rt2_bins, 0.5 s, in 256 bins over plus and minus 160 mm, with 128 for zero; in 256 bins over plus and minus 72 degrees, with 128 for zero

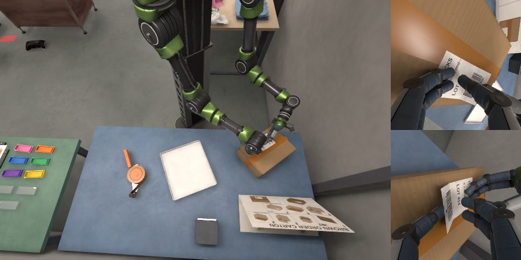R 553 69 928, -3 72 -69, -3 69 72, 22, tips 0 -23 146, 12 17 147, -12 16 147. L 555 139 914, 26 -50 -82, 37 -73 57, 5, tips 0 12 145, 12 -10 147, -12 -10 146. Base. Camera 676 -424 1910, -37 20 -91, 52 85 -3

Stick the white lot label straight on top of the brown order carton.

0 132 95 134 127 128 128 218 128 131 128 128 128 128 128 128 128 128 128 128 128 128 128 221 128 128 128 128 127 128 128 127 128 128 128 128
